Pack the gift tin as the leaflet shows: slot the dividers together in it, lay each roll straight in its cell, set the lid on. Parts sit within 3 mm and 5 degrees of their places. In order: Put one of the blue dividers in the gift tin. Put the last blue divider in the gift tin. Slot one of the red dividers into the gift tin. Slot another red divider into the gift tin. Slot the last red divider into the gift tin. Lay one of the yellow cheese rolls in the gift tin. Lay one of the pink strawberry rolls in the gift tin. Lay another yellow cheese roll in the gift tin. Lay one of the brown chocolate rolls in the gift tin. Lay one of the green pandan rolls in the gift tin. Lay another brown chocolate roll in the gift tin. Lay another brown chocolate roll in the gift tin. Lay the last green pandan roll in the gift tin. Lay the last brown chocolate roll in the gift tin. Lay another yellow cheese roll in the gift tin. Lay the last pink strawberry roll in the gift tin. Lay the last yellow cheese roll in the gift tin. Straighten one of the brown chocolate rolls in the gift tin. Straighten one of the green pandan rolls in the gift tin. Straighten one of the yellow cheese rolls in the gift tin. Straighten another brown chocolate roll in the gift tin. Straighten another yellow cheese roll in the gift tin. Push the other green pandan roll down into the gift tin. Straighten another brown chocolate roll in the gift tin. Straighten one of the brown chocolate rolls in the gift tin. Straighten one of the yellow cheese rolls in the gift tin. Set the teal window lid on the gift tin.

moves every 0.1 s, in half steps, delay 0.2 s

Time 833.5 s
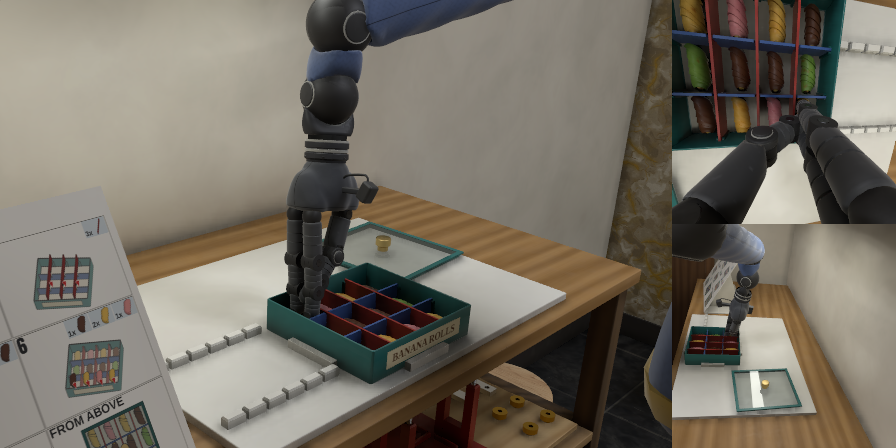C520 R502616511500597476429483431000t500523673i515528692m485524691e596497574

R500494497t500520486i500488499m500481497
R501486498t500519486m500478496
R500478497503500503500t500519487m500478496
R499476492508500506500t500518487m500483497
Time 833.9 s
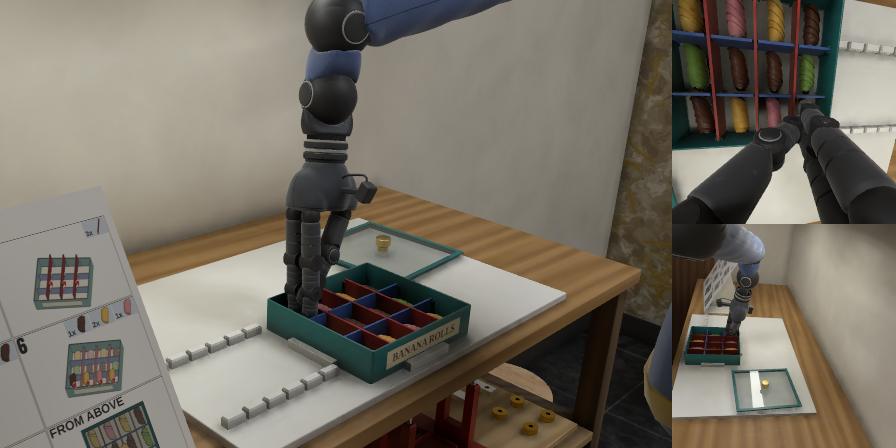C520 R501616511500597476429483431000t500525674i515530692m485527692e596497574

R496472486513500513500t500518488i500487498m500486497e509478502
R493466484517500517500t500517487i500488499m500488499
R493468486516500516500t500517486i500488498m500491499
R496484492508500509500t500516486m500493500
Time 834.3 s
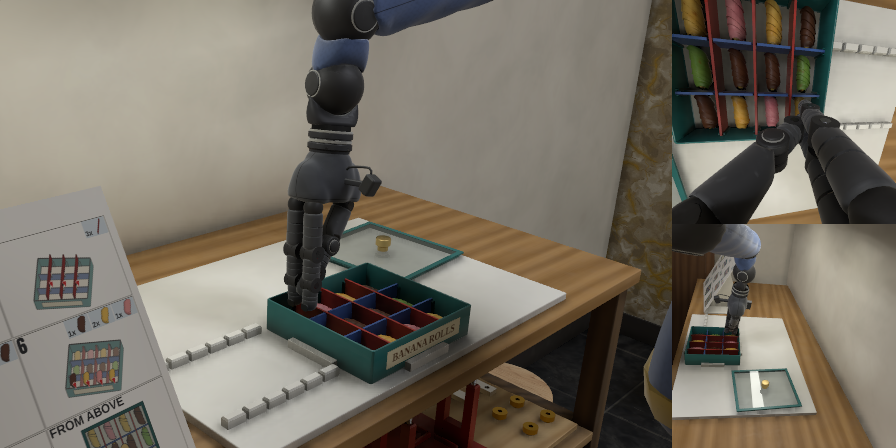C520 R501612510495598481430483431000t500526674i515530692m485526691e597493574

Ri500488499m500491499
Rt500517485m500488499
R500498497t500518484i500490499m500486498
R501488496t500518483m500487498
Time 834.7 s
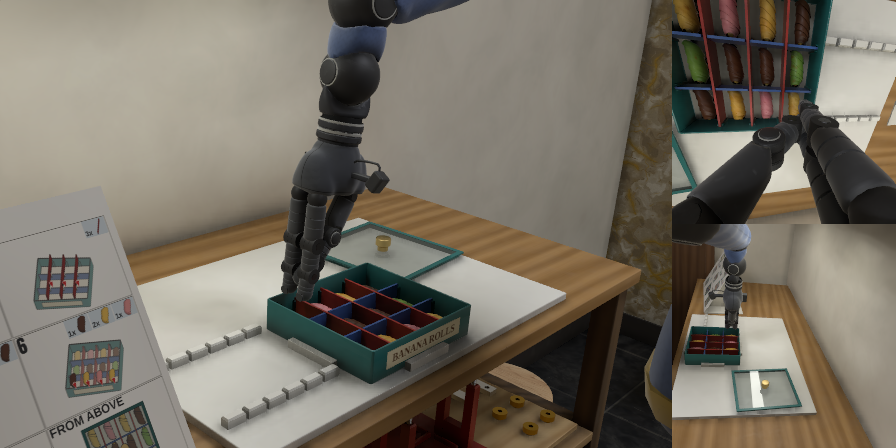C520 R500608509488598488431483429000t500524674i515529692m485528692e598490574

R501468496i500491499
R500464497t500521480i500492499m500491499
R498478499t500523479m500493499
Rt500519481
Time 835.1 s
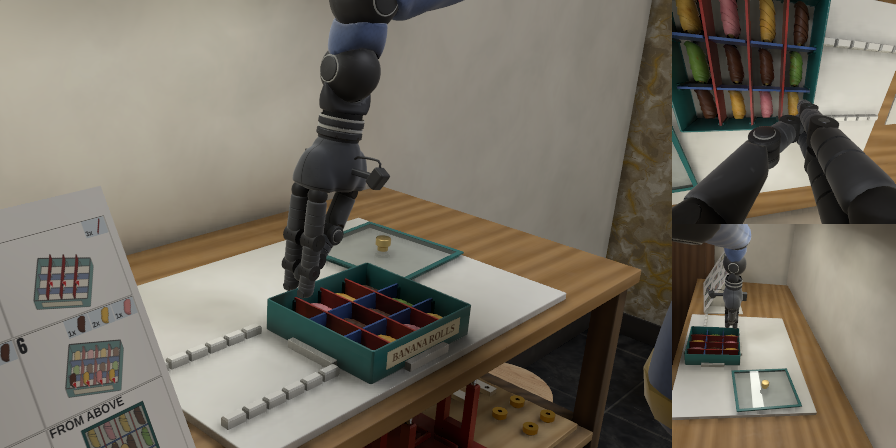C520 R500605509488598487431482429000t500523673i515528692m485524691e599489574

Rt500518482m500490499
Rt500519482
Rt500513487i500499500m500496500
Rt500489502i500516501m500512501
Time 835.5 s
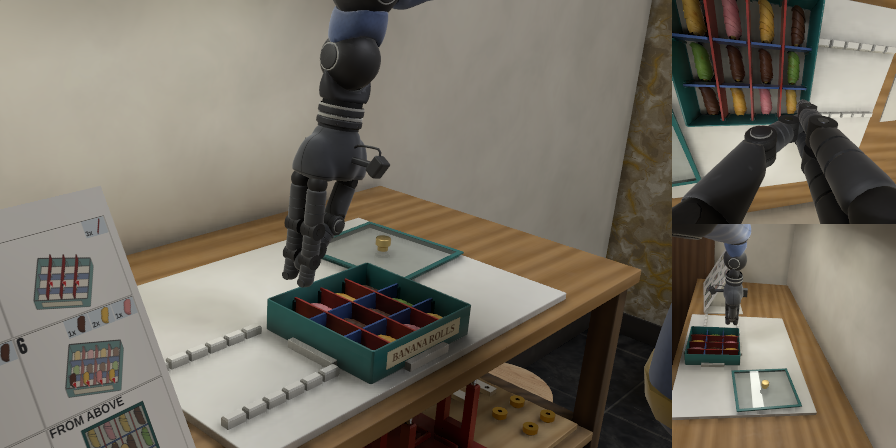C520 R500603509488598487431482429000t500522673i515526691m485525691e599488574

Rt500451511i500545496m500542497
Rt500409508i500557491m500558492
Rt500404502i500557486m500564486
Ri500530490m500537489
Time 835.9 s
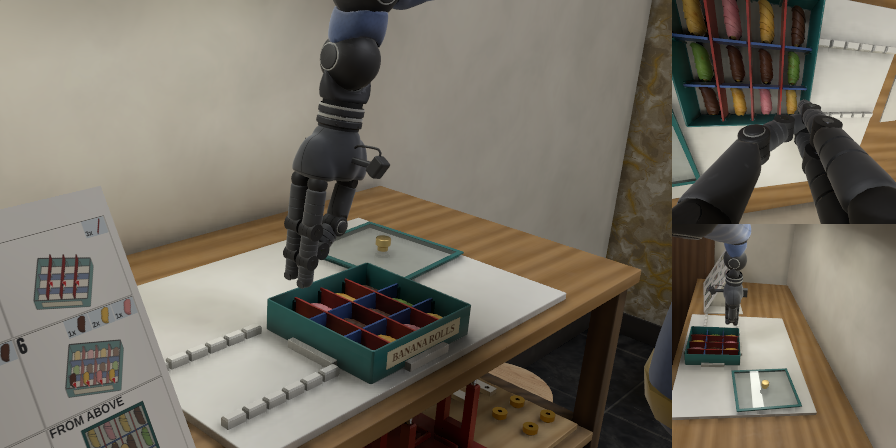C520 R500603509488598487431482429000t500511675i515538692m485530692e599488574

Rt500466492i500518493
Ri500510495m500506498
Rm500503499
Rt500498500i500507497m500501500
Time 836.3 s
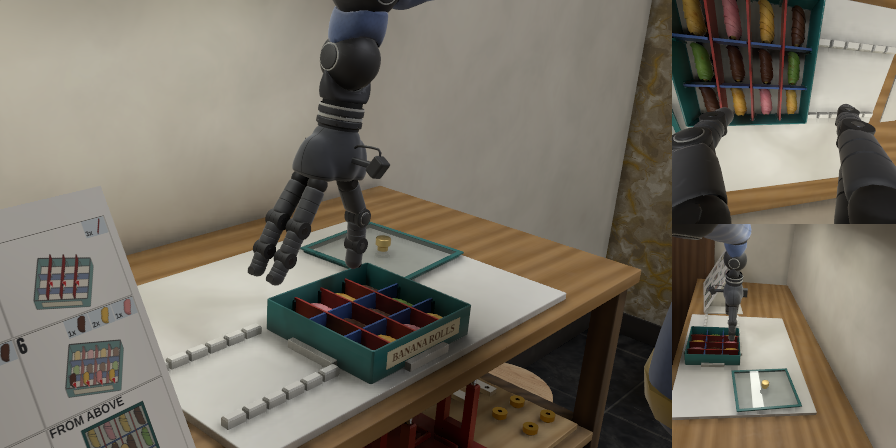C520 R500603509488598487431482429148t500416678i515584683m485589680e599488574

R503498500500502500500t500503500i500502497m500494500
R510498519501514498500t500515500i500494497m500488499
R520500545500528497500t500513499i500492497
R532502574497546495500t500510499i500495497e565506522
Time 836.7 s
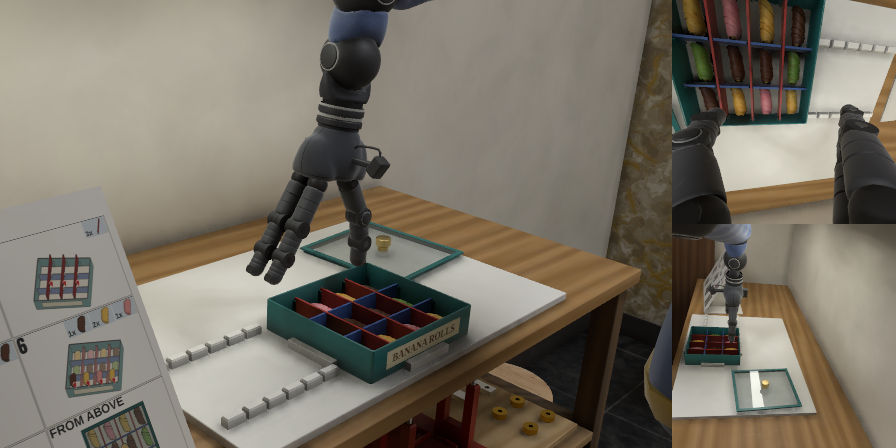C520 R500603509488598487431482430152t500411676i515587681m485590680e599488574

R540504593497560495500t500505500i500494498m500493498e576512524
R544504604498568493500t500505501i500491499m500491499e576512521
R545506605499570492500t500505501i500490499m500490499e567512516
R545506605500570490500t500505501i500489500m500489500e559508513
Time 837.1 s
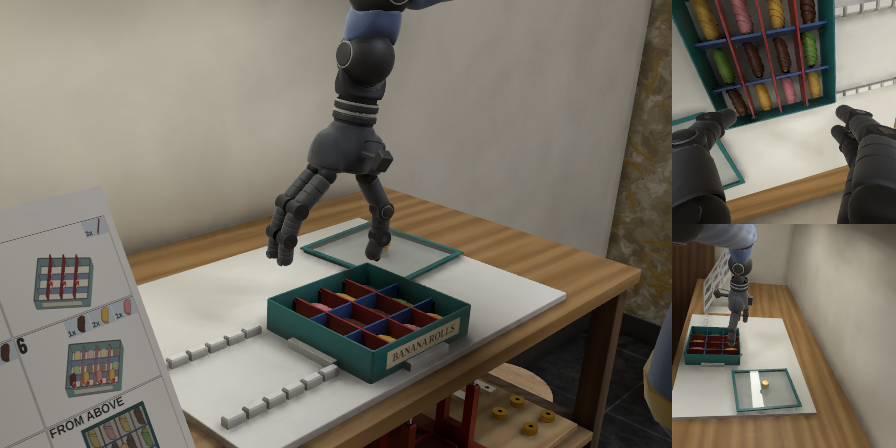C520 R506604524487599490412484455130t500426676i515578679m485578679e611489578

R545504605500570490500t500506500i500489500m500488500e558510512
R544504607502572488500t500506500i500488500m500488500e549506510
R543504605502570488500t500507500i500489500m500488500e529482503
R541504604503568487500t500507500i500488500m500488500e516474500
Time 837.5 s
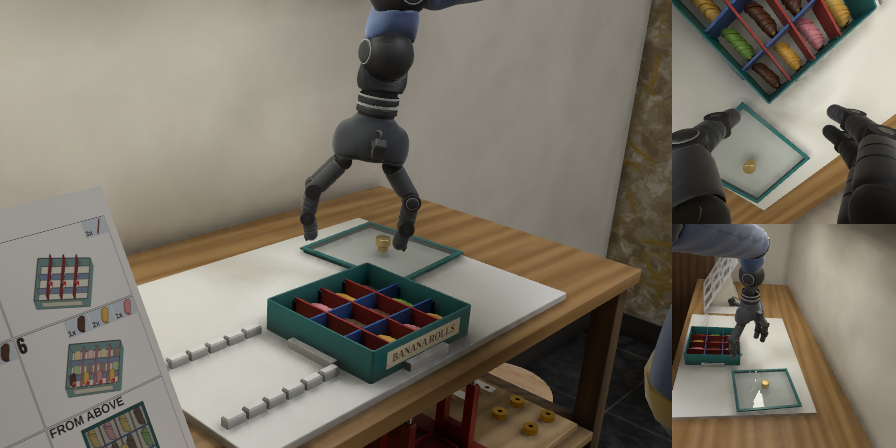C520 R516606547490599494401490504111t500431677i515565678m485564678e625491581

R542504600505564488500t500508500i500488500m500488500e513488500
R534508578503550490500t500508500i500488500m500488500e506490499
R525506557504534493500t500509500i500488500m500488500e497480497
R513504529504516495500t500509500i500488500m500488500e494486498
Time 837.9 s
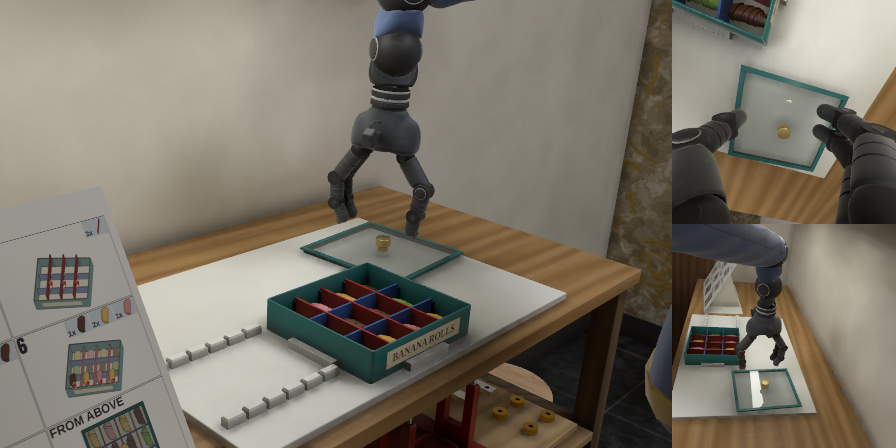C520 R525607569497600498414498551088t500440677i515551678m485550678e630487582

Rt500510500i500488500m500488500e496494499
Rt500511500i500488500m500488500
Rt500512500i500494500m500495500
R500498497t500512500i500495500m500495500
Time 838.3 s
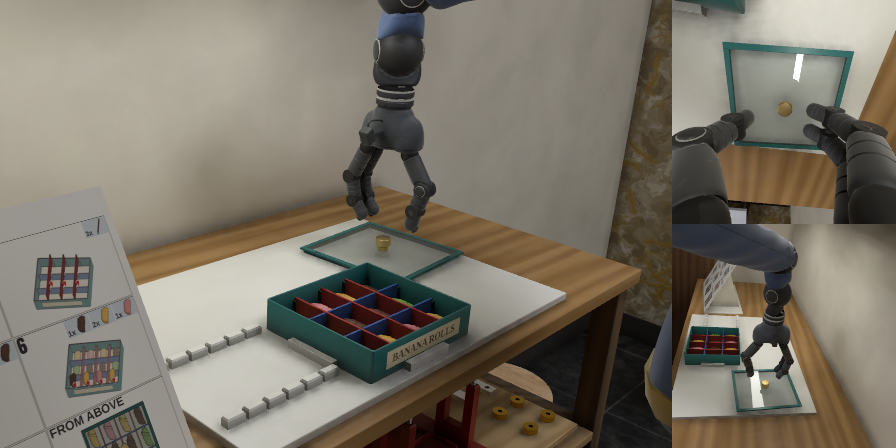C520 R528609577500600500423500564064t500450677i515537678m485536678e630484581

Rt500512500i500496500m500496500
Rt500501500i500498500m500498500
Rt500504499i500494499m500495499
Rt500504500i500498500m500499500
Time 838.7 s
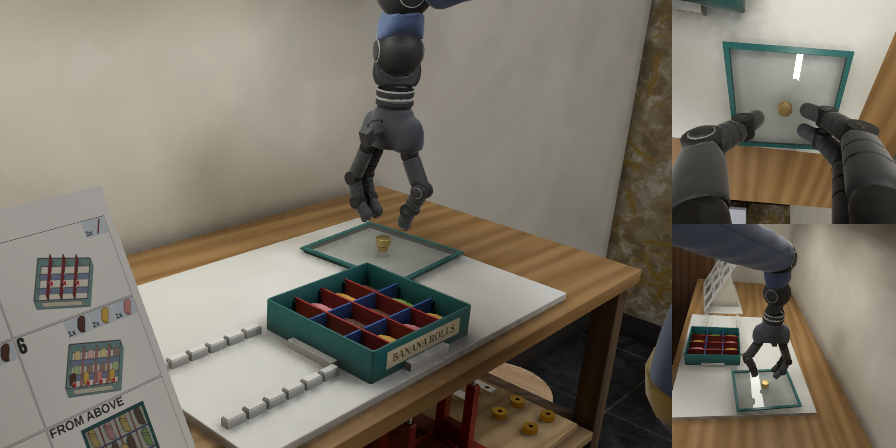C520 R528609577500600500423500564042t500464677i515529678m485529678e630484581

Rt500505499i500497499m500497499
Rt500509498i500495499m500494499
Rt500501500i500501500m500499500
Rt500504499i500498499m500498499
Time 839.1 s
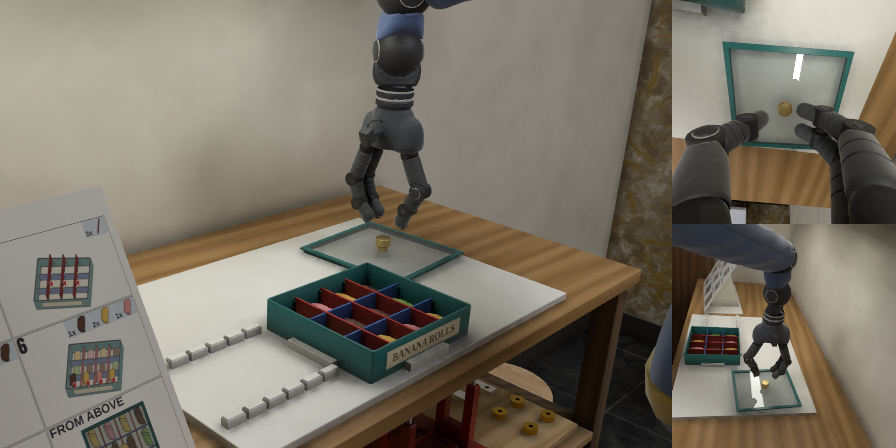C520 R528609577500600500423500564034t500469677i515526678m485526678e630484581

Rt500499501i500503501m500504501
hold
hold
hold
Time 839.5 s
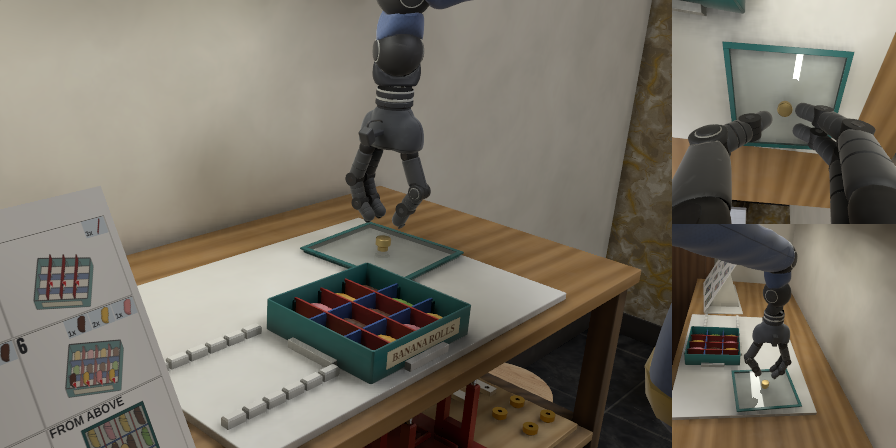C520 R528609577500600500423500564029t500473676i515524677m485524677e630484581

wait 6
R500518500500502500500
R499540502
R499552502
R497546500
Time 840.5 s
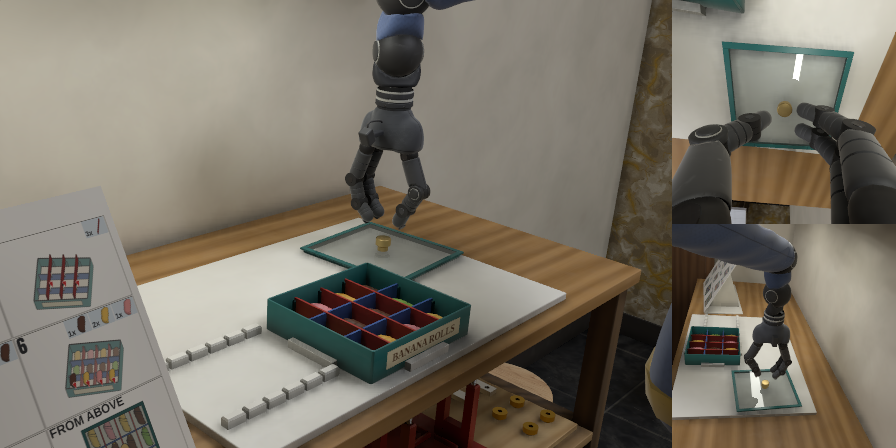C520 R528610577500600500423500564032t500472676i515526678m485526678e630485581

R500528497
hold
hold
Rt500504500i500496500m500496500
